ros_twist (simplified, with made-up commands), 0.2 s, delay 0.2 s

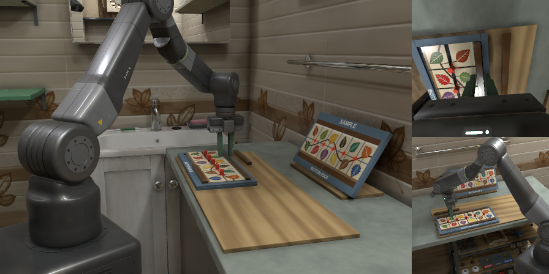R 634 136 889, 0 0 -100, 89 -45 0, 21. Base. Camera -188 -773 1215, 62 76 -22, 77 -63 -1

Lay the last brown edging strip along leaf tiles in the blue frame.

twist: {linear: {x: 0.044, y: -0.012, z: 0.062}, angular: {x: 0.00, y: 0.00, z: 0.00}}
gripper: {position: 0.021}
cmd_vel: {linear: {x: 0.000, y: 0.000}, angular: {z: 0.00}}
